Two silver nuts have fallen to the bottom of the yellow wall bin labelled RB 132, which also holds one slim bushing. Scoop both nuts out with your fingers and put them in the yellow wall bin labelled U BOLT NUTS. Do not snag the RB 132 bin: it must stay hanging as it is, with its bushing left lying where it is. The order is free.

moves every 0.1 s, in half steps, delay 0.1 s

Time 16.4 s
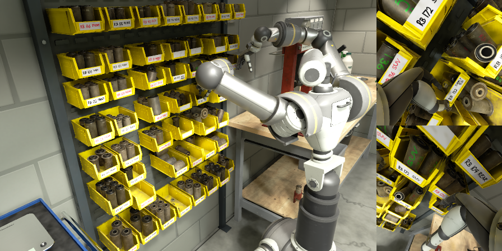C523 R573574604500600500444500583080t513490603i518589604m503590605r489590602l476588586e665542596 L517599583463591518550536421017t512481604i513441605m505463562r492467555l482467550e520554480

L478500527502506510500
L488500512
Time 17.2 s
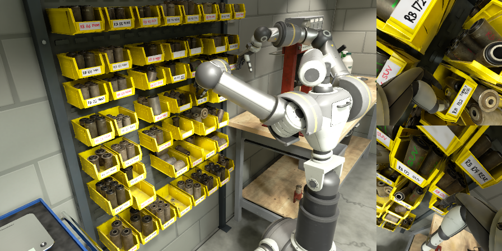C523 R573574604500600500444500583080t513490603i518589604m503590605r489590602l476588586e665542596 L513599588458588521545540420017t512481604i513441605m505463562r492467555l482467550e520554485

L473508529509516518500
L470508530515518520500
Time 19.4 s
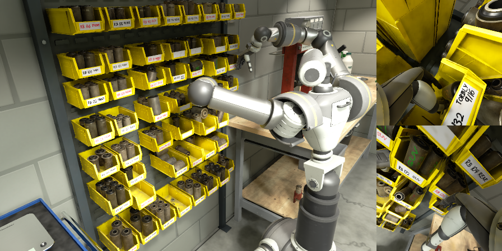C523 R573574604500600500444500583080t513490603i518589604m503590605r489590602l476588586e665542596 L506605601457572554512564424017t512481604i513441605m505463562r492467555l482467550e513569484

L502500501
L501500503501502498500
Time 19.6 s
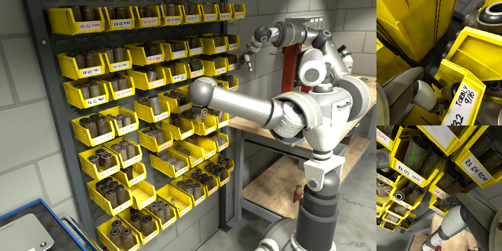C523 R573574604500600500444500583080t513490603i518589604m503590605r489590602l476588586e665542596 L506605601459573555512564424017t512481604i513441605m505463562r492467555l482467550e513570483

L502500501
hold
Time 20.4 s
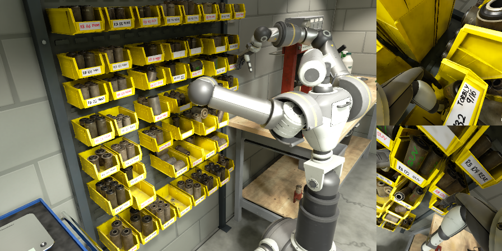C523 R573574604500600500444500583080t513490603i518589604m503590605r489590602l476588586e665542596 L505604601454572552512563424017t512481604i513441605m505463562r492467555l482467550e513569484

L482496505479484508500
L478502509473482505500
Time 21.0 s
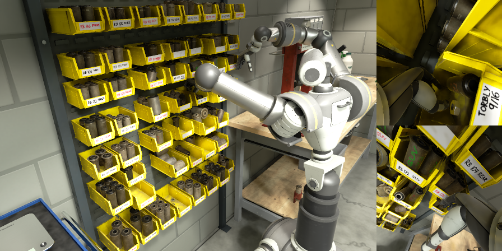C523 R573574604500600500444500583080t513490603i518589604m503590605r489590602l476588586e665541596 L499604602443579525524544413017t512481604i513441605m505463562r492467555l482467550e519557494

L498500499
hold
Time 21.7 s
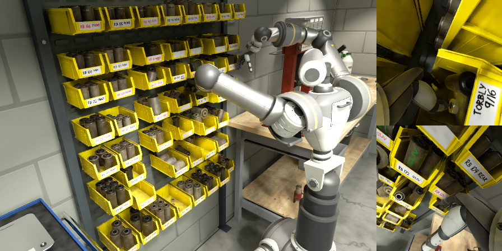C523 R573574604500600500444500583080t513490603i518589604m503590605r489590602l476588586e665542596 L499605602441577524524545414017t512481604i513441605m505463562r492467555l482467550e519558496

L504502495508500511500
L505500494509498509500
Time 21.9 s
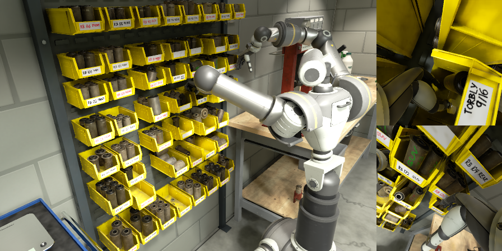C523 R573574604500600500444500583080t513490603i518589604m503590605r489590602l476588586e665542596 L499606602438574527522549416017t512481604i513441605m505463562r492467555l482467550e518560495

L511500492505494503500
L517502488501488494500
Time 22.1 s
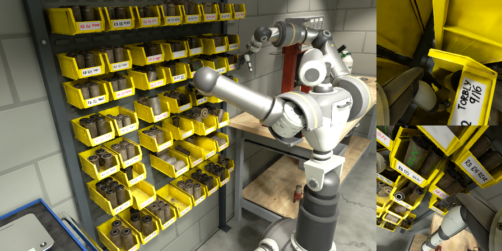C523 R573574604500600500444500583080t513490603i518589604m503590605r489590602l476588586e665542596 L499606601436571529521552417017t512481604i513441605m505463562r492467555l482467550e518561495

L520500485495482487500
L518500486490482480500t501500500e508490511
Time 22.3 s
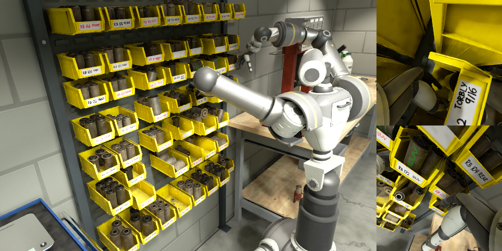C523 R573574604500600500444500583080t513490603i518589604m503590605r489590602l476588586e665542596 L501606600436572526525552419016t512480604i513441605m505463562r492467555l482467550e518560495

L514502489488484479500e499504506
L511504490487486481500e501502507
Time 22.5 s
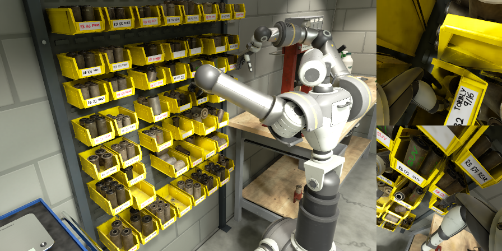C523 R573574604500600500444500583080t513490603i518589604m503590605r489590602l476588586e665542596 L503606598440577519535547419016t512480604i513441605m505463562r492467555l482467550e519559496

L508500493
L506498496497498496500t501502500
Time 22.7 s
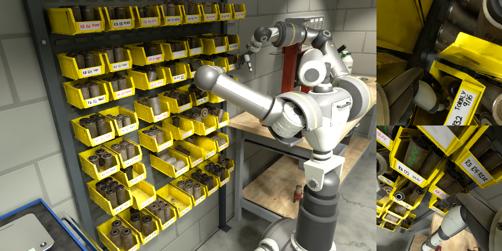C523 R573574604500600500444500583080t513490603i518589604m503590605r489590602l476588586e665542596 L505606596445583512543541419015t512479604i513441605m505463562r492467555l482467550e519559497

L503494495494498495500t500501500
L502492492490496489500
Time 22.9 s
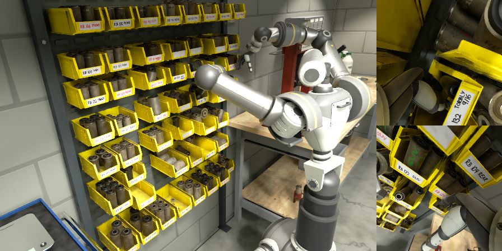C523 R573574604500600500444500583080t513490603i518589604m503590605r489590602l476588586e665542596 L506606596446583511544539419016t513480604i513441605m505463562r492467555l482467550e519559497

L503496488484496483500
L504506487477496478500
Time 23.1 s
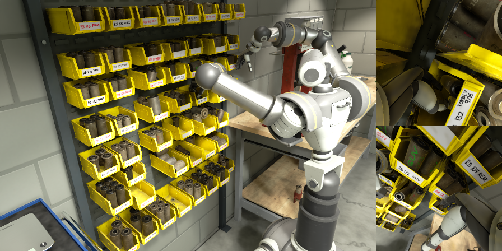C523 R573574604500600500444500583080t513490603i518589604m503590605r489590602l476588586e665542596 L506605595449586507547534418016t513481604i513441605m505463562r492467555l482467550e520558497

L503512490477498478500
L500514496480500482500
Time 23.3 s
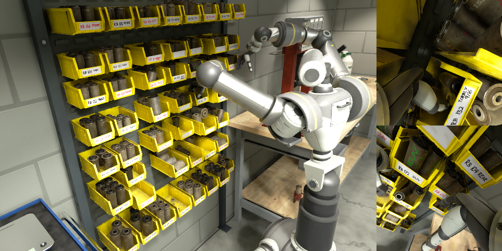C523 R573574604500600500444500583080t513490603i518589604m503590605r489590602l476588586e665542596 L507606593457590499550523417016t513481604i513441605m505463562r492467555l482467550e521556497

L498516499485500489500
L498514499490498493500
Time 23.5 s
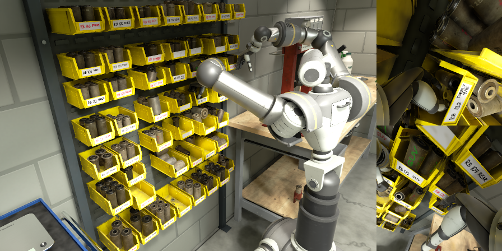C523 R573574604500600500444500583080t513490603i518589604m503590605r489590602l476588586e665542596 L507608592463593492552513415016t513481604i513441605m505463562r492467555l482467550e521556499

hold
L500502500
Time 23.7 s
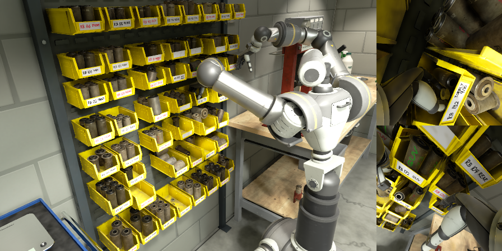C523 R573574604500600500444500583080t513490603i518589604m503590605r489590602l476588586e665542596 L507609592466593488553508415016t513481604i513441605m505463562r492467555l482467550e521557500

hold
hold
L499504502t500497500i500503500
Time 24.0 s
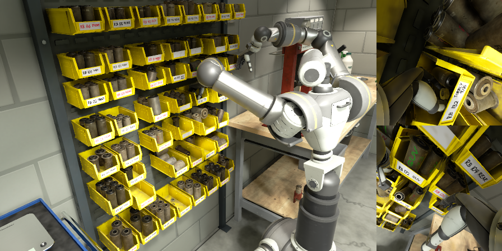C523 R573574604500600500444500583080t513490603i518589604m503590605r489590602l476588586e665542596 L507610592466593487553507415016t513481604i513441605m505463562r492467555l482467550e521557500

L497506501500498500500t500495500i500505500
hold
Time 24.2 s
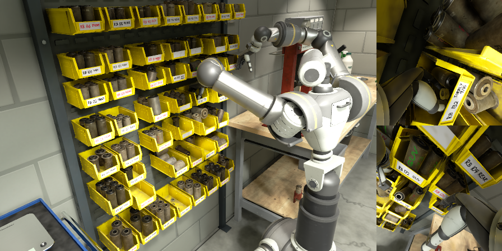C523 R573574604500600500444500583080t513490603i518589604m503590605r489590602l476588586e665542596 L507610592466593487553508415016t513480604i513441605m505463562r492467555l482467550e521557500

L500500500t500496500i500505500
Lt500498499i500503499
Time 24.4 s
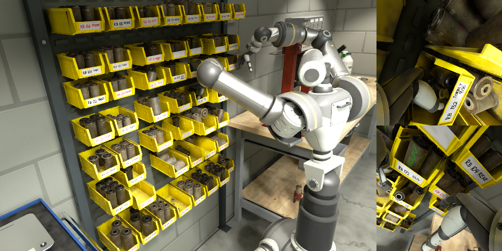C523 R573574604500600500444500583080t513490603i518589604m503590605r489590602l476588586e665542596 L507610592466593487554507416012t513478604i513444606m505463562r492467555l482467550e521557501

Lt501493498i501508497m500500498r500499499l500500499
L503494499505498504500t501488497i502512496m500500497r500500497l500500498e494508495
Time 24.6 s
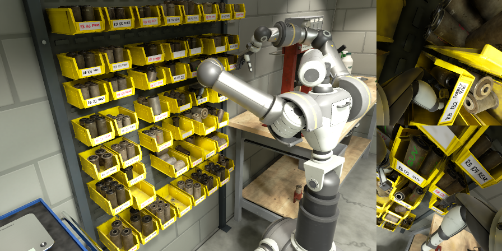C523 R573574604500600500444500583080t513490603i518589604m503590605r489590602l476588586e665542596 L507610592466593487554507416011t513477605i513445606m505463562r492467555l482467550e521557501

L503488499509498509500t501487496l501500498e492508489
L503486499515498511500t501487496m500500497l501500498e490512489
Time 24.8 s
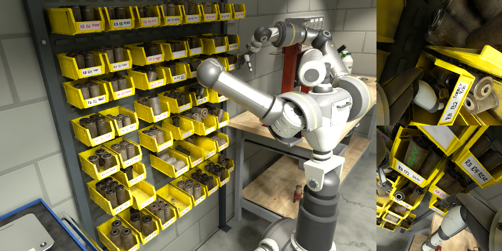C523 R573574604500600500444500583080t513490603i518589604m503590605r489590602l476588586e665542596 L507610592465593488554509416010t513477604i513446605m505463561r492466554l482467549e521557500

L504488500514496513500i501511497r500500498l501500498e495506493
L503496504507498508500t501488497m500500497r500500498l500500498
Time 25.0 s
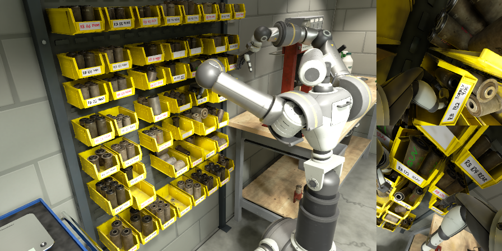C523 R573574603500600500444500583080t513490603i518589604m503590605r489590602l476588586e665541596 L507608592461592493554516417009t513476604i513446605m505463559r492467552l483467548e520558499

Li501512496r500500498l500500498
Lm500500497r499500498l500500498
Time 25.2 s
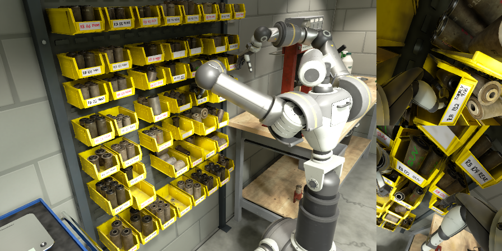C523 R573574604500600500444500583080t513490603i518589604m503590605r489590602l476588586e665542596 L507607593458591495554521418009t513476604i513446605m505463557r492466551l483467546e520559499

hold
hold
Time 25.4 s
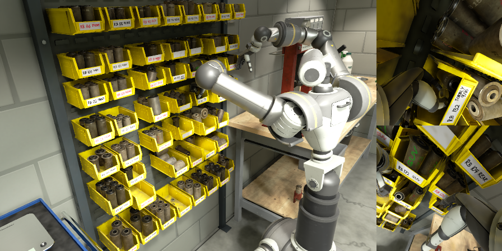C523 R573574604500600500444500583080t513490603i518589604m503590605r489590602l476588586e665542596 L507607593458591495554521418010t513476604i513446605m506463556r492467550l482467545e520559499

L501502503502498496500m500500498r500499498l500499499
L504500502505498494500
